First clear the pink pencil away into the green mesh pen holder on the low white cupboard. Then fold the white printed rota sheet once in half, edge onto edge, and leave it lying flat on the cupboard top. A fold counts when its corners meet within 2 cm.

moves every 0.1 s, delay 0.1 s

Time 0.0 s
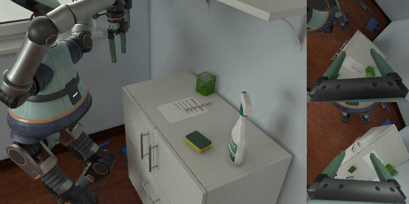C533 R461625524501600500534499594080e410579475 L459627600499600500533501594080e413591648

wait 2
L502500502499499500500
L505501505497496499500
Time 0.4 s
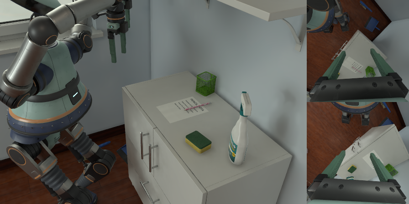C533 R461625524501600500534499594080e411579475 L459627600499600499533501595080e413592649

L509502508494494499500
L512503511492492499500
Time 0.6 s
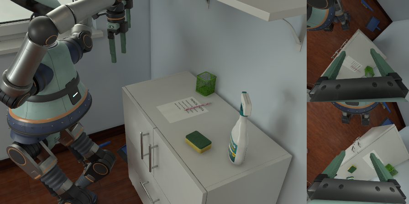C533 R461625524501600500534499594080e411579475 L461627601500600496530503595080e413592649

L515506513491490499500
L519508515490488499500
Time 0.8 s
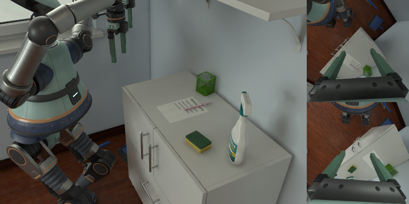C533 R461625524501600500534499594080e410579475 L463628604501599490523510597080e413596652

L522511517489487499500
L525516518487486500500
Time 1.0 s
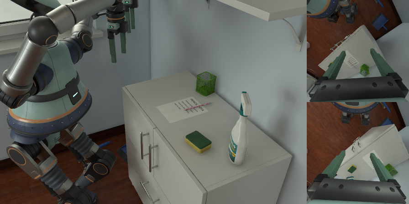C533 R461625524501600501534499594080e410579475 L469631608503598480512520597080e415604657

L527521516487485502500e512537515
L530526513487485503500e517539512
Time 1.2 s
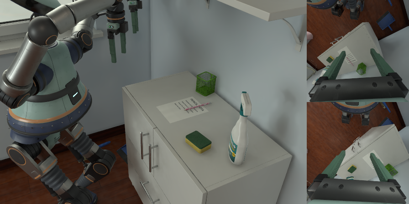C533 R461625524501600500534499594080e410579475 L474634611505596472504528596080e416608659

L533531509487486505500e520540509
L535535504488487506500e524541505
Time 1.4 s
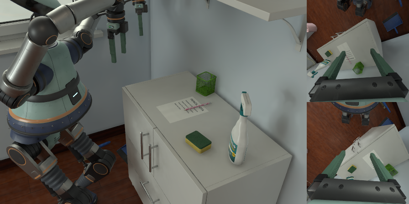C533 R461625524501600500534499594080e410579475 L482642613505592461489540591080e422621662

L536540496490487507500e530540500
L537542487492489509500e534538494
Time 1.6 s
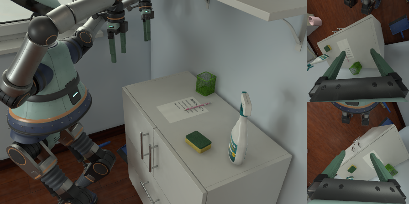C533 R461625524501600500534499594080e410579475 L488648613504589455481545587080e425625662

L537543478494491509500e538535488
L536543469497493509500e541531483
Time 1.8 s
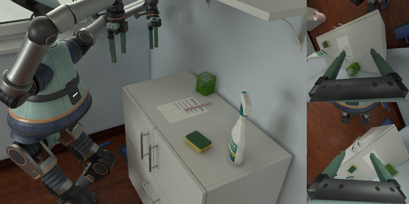C533 R461625524501600500534499594080e410579475 L496657610501587450471548583080e432634661

L535541462501495508500e542523477
L533537456504496507500e543514472
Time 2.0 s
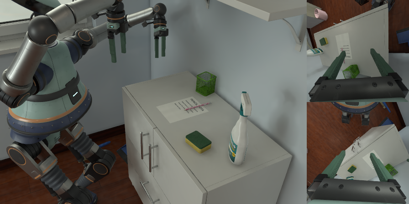C533 R461625524501600500534499594080e410578475 L504666602497586449464547581080e441641657

L530534452507497505500e542509468
L528528452510498503500e540503464
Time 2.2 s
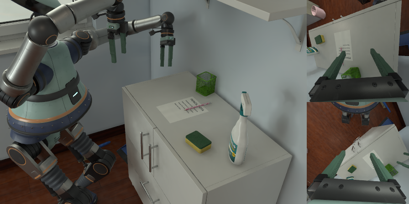C533 R461626524501600500534499594080e410579475 L512676589493589454459540582080e455645647

L526522453512499500500e538496461
L524516456514499498500e532490461
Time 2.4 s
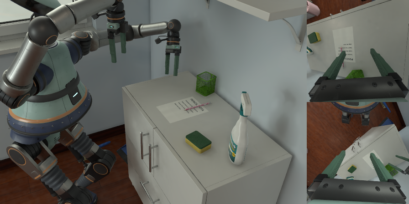C533 R461625524501600500534499594080e410579476 L518681579493592462458532585080e464645638

L523511460515499495500e529485460
L523505465516499492500e524483461
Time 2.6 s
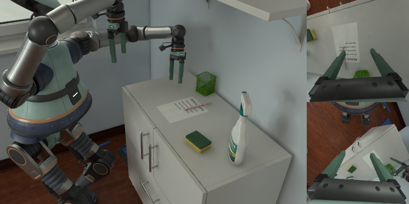C533 R461625524501600500534499594080e410579475 L522683571495595470458525587080e467643634

L522500470516499490500e518480462
L522495474515499489500e514478465
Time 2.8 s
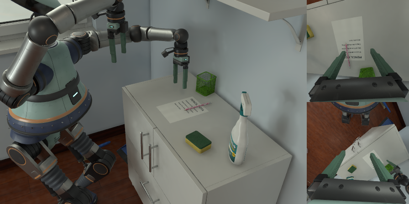C533 R461625524501600500534499594080e410579475 L526684564501598482459517590080e473640625

L522490480514499488500e510477468
L520487484513499488500e507479470
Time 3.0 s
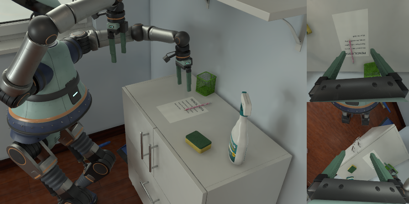C533 R461625524501600500534499594080e411578475 L531682559510599493460510591080e476635616

L518485487512498488500e505481472
L516484490510498488500e502483479
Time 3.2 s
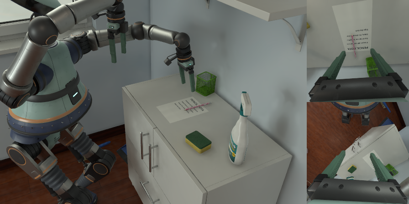C533 R461625524501600500534499594080e411579475 L535680556519598503459505591080e478630610

L514486493508499490500e501485482
L511488495506499492500e500488486
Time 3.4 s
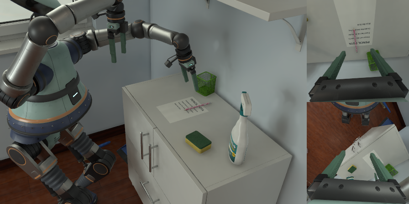C533 R461625524501600500534499594080e411579475 L539676554527596510458502591080e478626605

L508491496504500494500e501492489
L504495498502500497500
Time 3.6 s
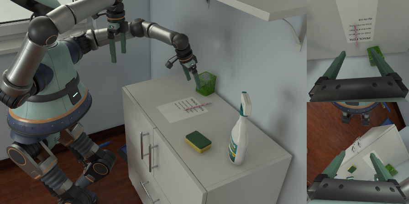C533 R461625524501600500534499594080e411579475 L541674553532594515458500591080e478623601

L501498499
hold
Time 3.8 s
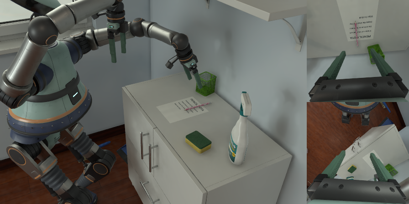C533 R461625524501600500534499594080e410579475 L542673552534593516458500591080e478623600

hold
L506507503
L513515507
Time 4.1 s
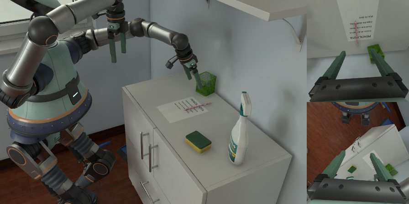C533 R461625524501600500534499594080e410579475 L542673552534593516458500591080e478623600

L518521510501500500500
L520523511
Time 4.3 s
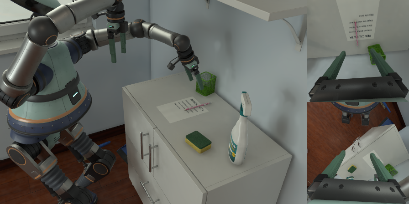C533 R461625524501600500534499594080e410579475 L545677554534593516458500591080e479626599

L518521510
L515516508
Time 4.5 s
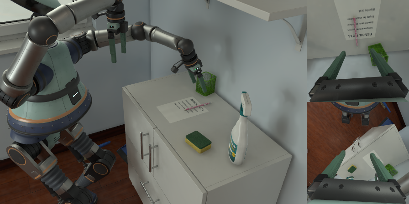C533 R461625524501600500534499594080e410579475 L550682556533593516458499591080e479629597

L508508504
hold
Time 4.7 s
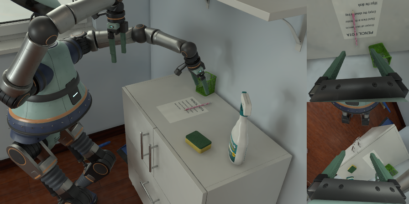C533 R461625524501600500534499594080e410579475 L552685557534593516458500591080e480630597

hold
L504511500500500500460
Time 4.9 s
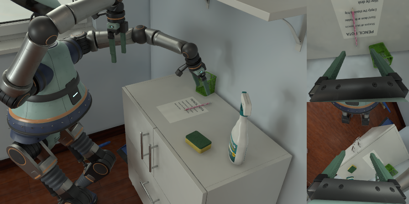C533 R461625524501600500534499594080e410579475 L553685558534593516458500591080e480630597

L507522501500501500460
L508530501500501500460
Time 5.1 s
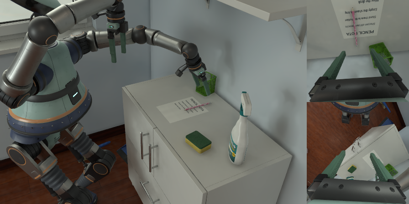C533 R461625524501600500534499594080e410579475 L554689558534593516458500591072e480633595

L508532501500501499464
L506529500
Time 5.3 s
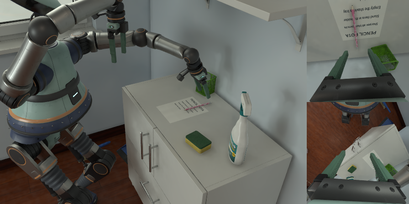C533 R461625524501600500534499594080e410579475 L555693558534593516459500591058e480634595

L503522500500500500500e501508495
L501512500
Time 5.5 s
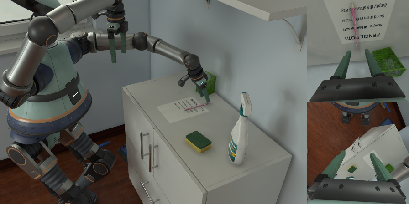C533 R461625524501600500534499594080e410579475 L557700558534593516459500591040e480638593

hold
hold
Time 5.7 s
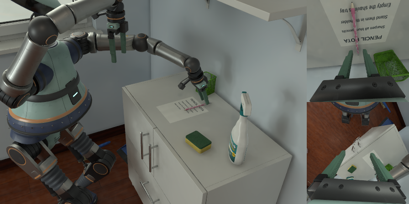C533 R461625524501600500534499594080e410579475 L557703558534593516459500591031e480639592

hold
L500501500
L500503500
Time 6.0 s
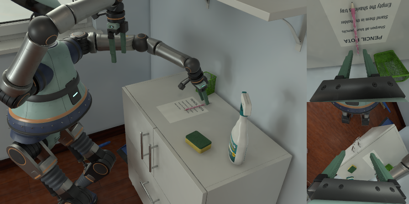C533 R461625524501600500534499594080e411579475 L557703558534593516459500591031e480639592

L500505500
L500505500
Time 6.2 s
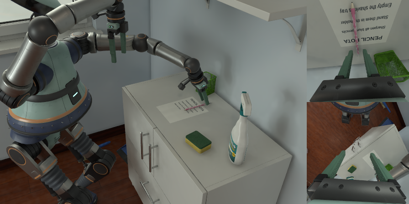C533 R461625524501600500534499594080e411579475 L557704558534593516459500591031e480639592

L500505500
L500505500
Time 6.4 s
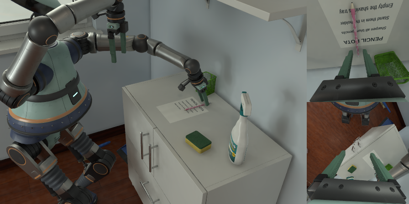C533 R461625524501600500534499594080e411579475 L557705558534593515459500591031e480640592

L500505500
L500505500
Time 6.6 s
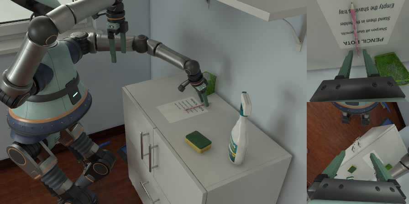C533 R461625524501600500534499594080e411579475 L557706558534593515459500591031e480641592

L500505500
L500500500
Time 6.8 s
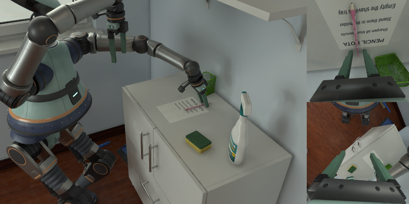C533 R461625524501600500534499594080e411579475 L557707558534593516459500591031e480641592

hold
hold
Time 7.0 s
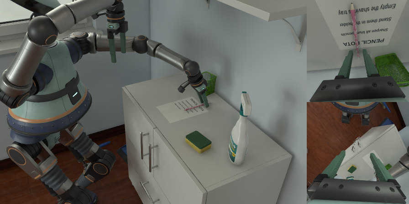C533 R461625524501600500534499594080e410579475 L557707558534593515459500591031e480641592

hold
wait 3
L500499500500500500468
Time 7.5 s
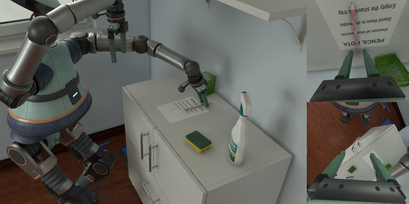C533 R461625524501600500534499594080e411579475 L557707558534593515459500591031e480641592

hold
hold
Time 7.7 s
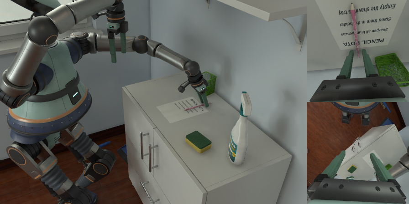C533 R461625524501600500534499594080e411579475 L557707558534593515459500591022e480641592

hold
hold
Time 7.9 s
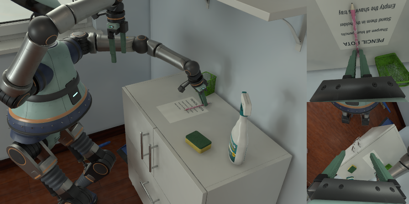C533 R461625524501600500534499594080e411579475 L557707558534593515459500591006e480641592

hold
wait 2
L500484500
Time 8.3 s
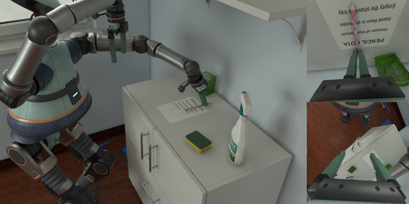C533 R461625524501600500534499594080e411579475 L557707558534593515459500591006e480641592

L500468500
L500455500
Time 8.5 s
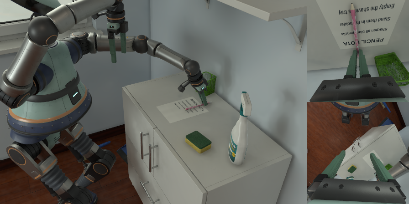C533 R461625524501600500534499594080e411579475 L557702558534593515459500591006e480638593

L500451500
L501450501499502499500
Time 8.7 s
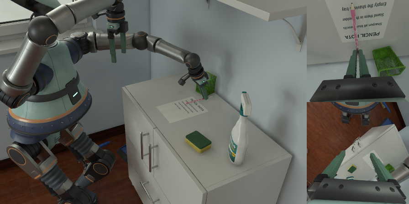C533 R461625524501600500534499594080e411579475 L557692558534593515459500591006e480633593

L502453503498504496500e497476513
L504463507497508493500
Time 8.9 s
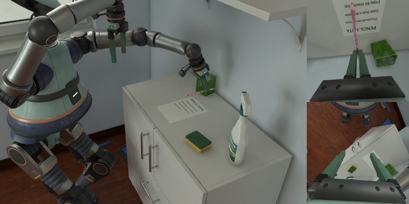C533 R461625524501600500534499594080e411579475 L557681558536592514461502592006e479628596

L505475509496512490500
L507483510495513488500
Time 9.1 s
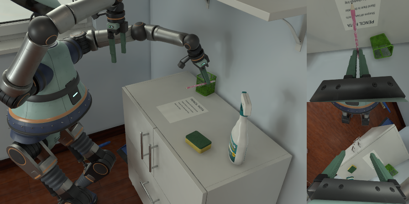C533 R461625524501600500534499594080e411579475 L558674560543590509468506594006e478626604

L507486509495513488500
L506487509496513488500
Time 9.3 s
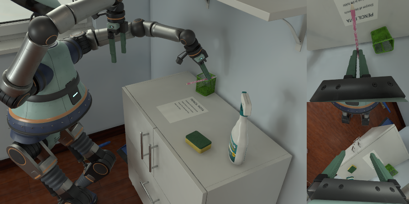C533 R461625524501600500534499594080e411579475 L559671562549587503475511596006e477626609

L506488510497513487500
L506488510497513486500
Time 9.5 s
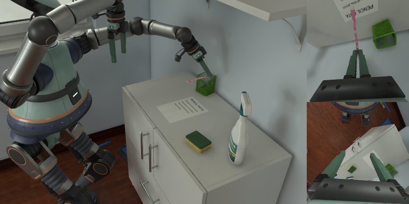C533 R461625524501600500534499594080e411579475 L561667564559581493489517598006e474627620

L506489510497512487500
L506490510497512486500
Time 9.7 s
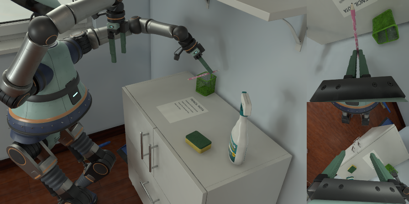C533 R461625524501600500534499594080e411579475 L562665566566574485500520598006e471629627

L506490510497512486500
L505490511498511486500
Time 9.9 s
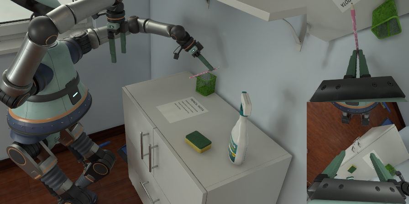C533 R461625524501600500534499594080e411579475 L564663568572566477511521597006e468631633

L505491511498511485500
L505492510498511484500
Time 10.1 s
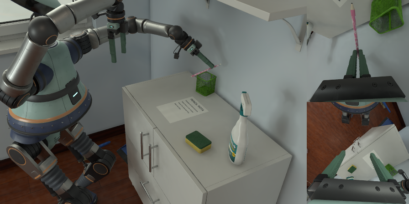C533 R461625524501600500534499594080e411579475 L564661570575560472519522596006e466632635

L505492510498510484500
L504492510499509484500
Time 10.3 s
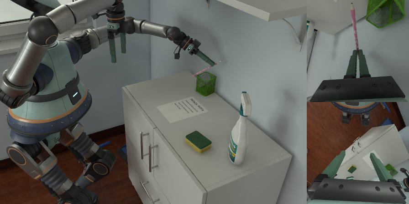C533 R461625524501600500534499594080e411579475 L566659572579550464530520593006e463634640

L504492510499509484500
L504492511499508484500e489502510
